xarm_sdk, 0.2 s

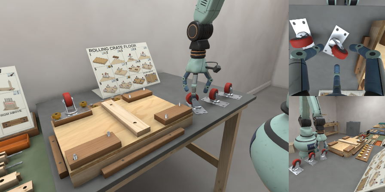R 349 -47 83, 0 0 -100, 49 87 0, 75, tips 0 -47 147, 39 23 146, -39 23 147. Base. Camera -70 522 352, 76 -53 -39, -59 -81 -5
arm.set_servo_cartesian([349.1, -47.5, 83.5, -179.8, 0.0, 150.7])
arm.set_gripper_position(451)
arm.move_thumb(0.0, -46.6, 146.9)
arm.move_index(38.9, 22.6, 146.5)
arm.move_middle(-39.3, 23.0, 146.7)
base.move(0.0, 0.0, 0.0)

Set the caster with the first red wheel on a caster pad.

arm.set_servo_cartesian([349.1, -47.5, 70.5, -179.8, 0.0, 150.7])
arm.set_gripper_position(389)
arm.move_thumb(0.0, -43.6, 145.9)
arm.move_index(34.9, 19.6, 145.5)
arm.move_middle(-35.3, 20.0, 145.7)
base.move(-0.1, 0.0, 0.0)
